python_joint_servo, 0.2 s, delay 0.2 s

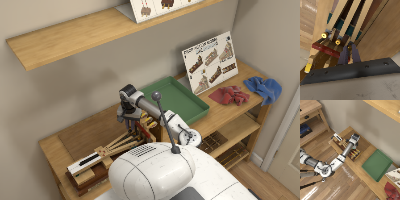R joints 75 96 -86 89 -84 95 -119, 720 -283 999, -2 0 -100, 74 68 -1, 13. Torso joints 672. Base. Camera -117 219 2093, 59 -44 -68, -59 -81 1
arm.servo_j([1.309, 1.677, -1.503, 1.546, -1.460, 1.655, -2.068])
arm.gripper.move(0.013)
torso.move(0.672)
base.move(0.000, 0.000, 0.000)

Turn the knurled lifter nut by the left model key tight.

arm.servo_j([1.314, 1.705, -1.533, 1.549, -1.429, 1.620, -1.184])
arm.gripper.move(0.008)
